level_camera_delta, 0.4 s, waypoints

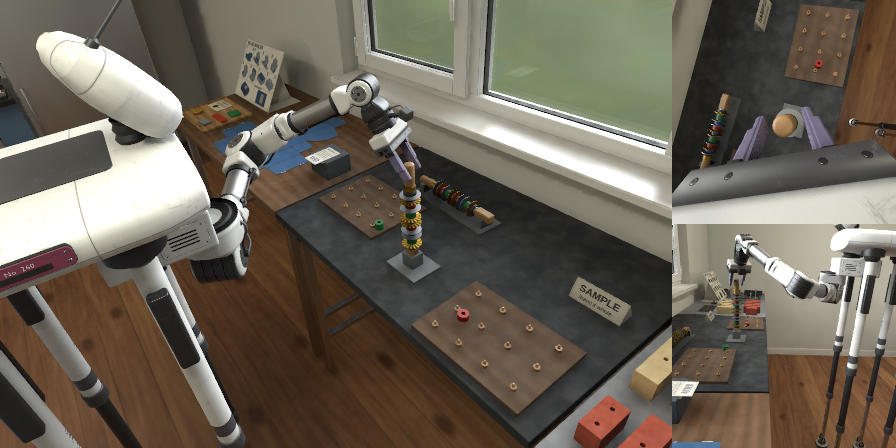R 108 590 1010, 43 87 -26, -51 0 -86, 50. Base. Camera 902, -7 58 81, 99 13 0

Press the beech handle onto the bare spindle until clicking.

R485465491500501500500 B500500500
